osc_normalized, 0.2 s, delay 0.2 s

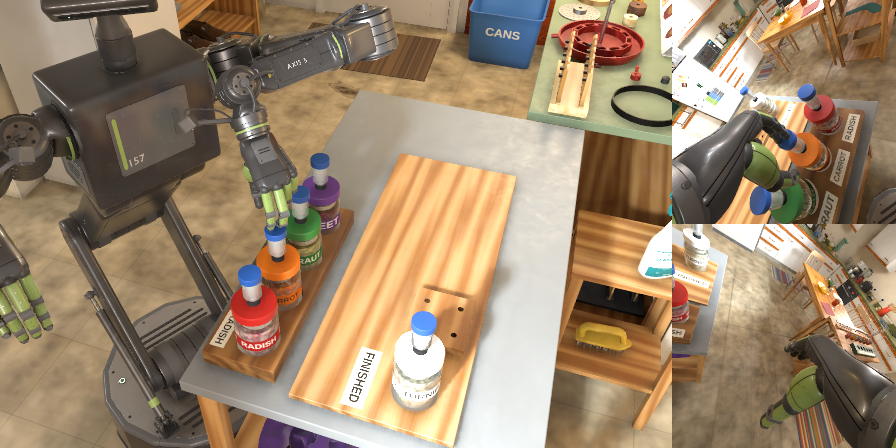R 358 -352 281, 0 0 -100, 100 0 0, 96, tips 15 -12 123, 21 106 124, 4 106 125, -13 107 122, -28 104 102. L 374 58 222, 2 0 -100, -98 18 -2, 49, tips 15 -15 125, 24 -78 125, 6 -78 125, -10 -40 66, -22 -39 60. Base. Camera 1112 -414 991, -56 48 -68, 65 76 0

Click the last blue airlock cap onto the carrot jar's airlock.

[-0.003, 0.000, 0.001, 0.000, 0.000, 0.000, -1.00, 0.000, 0.000, 0.000, 0.000, 0.000, 0.000, 0.000, 0.000, 0.000, 0.000, 0.000, 0.000, 0.000, 0.000, 0.000, 0.001, -0.005, -0.024, 0.000, 0.000, 0.000, -0.03, 0.000, 0.000, 0.000, 0.000, 0.000, 0.000, -0.001, 0.002, 0.006, 0.000, 0.000, 0.000, 0.000, 0.000, 0.000, 0.000, 0.000, 0.000]
